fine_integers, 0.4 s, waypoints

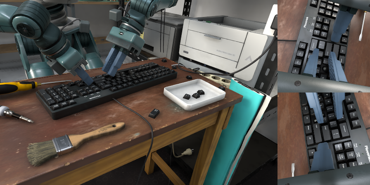R 445 -119 33, 1 57 -82, 100 -1 0, 0. L 469 -60 60, 0 -56 -83, -100 1 0, 22. Base. Camera 921 -359 289, -64 60 -49, 65 75 7
44470,-11920,3314,-18875,-18685,-5908,0,46855,-6026,6001,18710,-18923,5779,2200,0,0,0

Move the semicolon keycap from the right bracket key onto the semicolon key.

44476,-11909,1519,-18902,-18691,-5860,0,47466,-6971,5191,18717,-18919,5821,2200,-5,0,0
